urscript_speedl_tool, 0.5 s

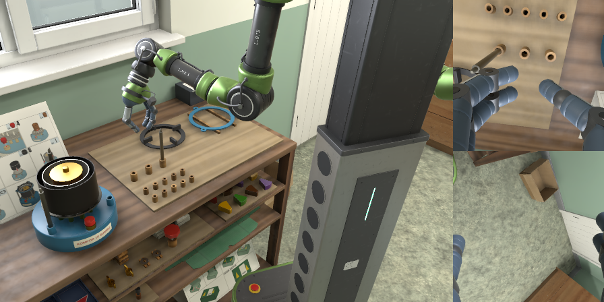R 476 683 1254, -20 84 51, -32 -55 78, 126, tips 0 -75 146, 12 74 147, -12 74 147. L -246 696 1133, 6 100 2, -72 6 -69, 21, tips 0 19 145, 12 -18 147, -12 -18 147. Base. Camera 909, 2 57 82, 100 -3 0

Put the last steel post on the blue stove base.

speedl(in_tool([-0.001, 0.000, 0.000, 0.00, 0.00, 0.00]), a=5) # right
rq_move(0) # right
set_thumb([0.000, 0.000, 0.000]) # right
set_index([0.000, 0.000, 0.000]) # right
set_middle([0.000, 0.000, 0.000]) # right
speedl(in_tool([-0.028, -0.112, 0.083, -0.01, -0.01, 0.05]), a=5) # left
rq_move(214) # left
set_thumb([0.000, 0.000, 0.000]) # left
set_index([0.000, 0.000, 0.000]) # left
set_middle([0.000, 0.000, 0.000]) # left
set_base([0.000, 0.000, 0.000])
